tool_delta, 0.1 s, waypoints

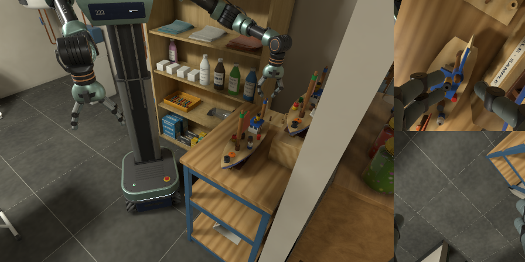R -319 435 598, 0 100 0, 97 0 23, 126, tips 0 -75 146, 12 74 147, -12 74 147. L 337 534 965, -4 100 -2, 98 4 -22, 34, tips 0 26 145, 12 -25 147, -12 -25 146. Base. Camera 785, 0 62 79, 100 0 0

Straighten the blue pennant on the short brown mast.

R500500500i500500500m500500500 L500501513500500497499t500499500i500500500m500500500 B500500500
